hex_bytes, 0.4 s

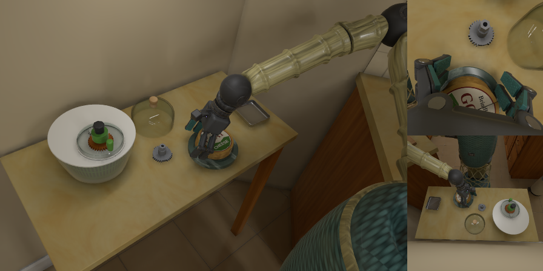R 80 757 672, -37 93 -5, -17 -1 99, 100. Camera 1621, 10 73 68, 99 -14 0

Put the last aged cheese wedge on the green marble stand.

8A780F8548108DF80F4FC
